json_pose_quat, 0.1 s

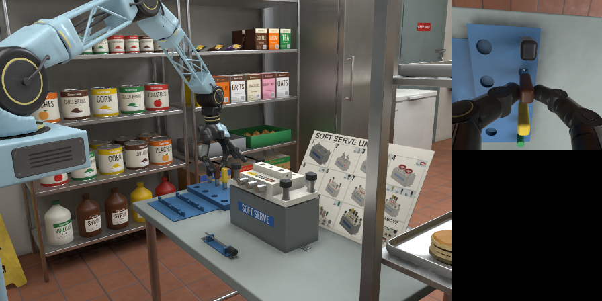R 846 198 102, 6 -1 -100, 98 -19 6, 12, tips 0 -19 175, 30 117 163, 0 16 177, -30 116 165. Base. Camera -203 -892 527, 69 68 -23, 70 -72 -3
{"arm": {"position": [0.846, 0.198, 0.102], "rotation": [0.022, 0.772, 0.635, 0.019], "gripper": 0.012, "thumb": [0.000, -0.019, 0.175], "index": [0.030, 0.117, 0.163], "middle": [0.000, 0.016, 0.177], "ring": [-0.030, 0.116, 0.165]}, "base": [0.000, 0.000, 0.000]}

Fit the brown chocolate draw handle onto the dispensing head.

{"arm": {"position": [0.847, 0.198, 0.105], "gripper": 0.000, "thumb": [0.000, -0.001, 0.167], "index": [0.030, 0.109, 0.169], "middle": [0.000, -0.010, 0.164], "ring": [-0.030, 0.110, 0.170]}}
